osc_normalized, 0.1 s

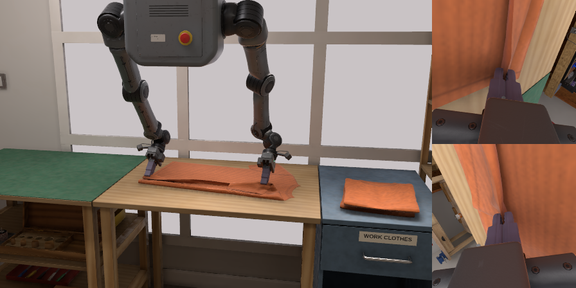R 292 -297 836, -69 10 -72, 71 -11 -70, 4. L 329 242 828, -71 10 -69, -69 10 72, 5. Base. Camera -1603 -454 1478, 95 19 -24, 19 -98 0

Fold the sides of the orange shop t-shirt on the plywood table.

[0.000, 0.000, 0.000, 0.000, 0.000, 0.000, 0.86, 0.000, 0.000, 0.000, 0.000, 0.000, 0.000, 0.87, 0.007, -0.001, 0.000]
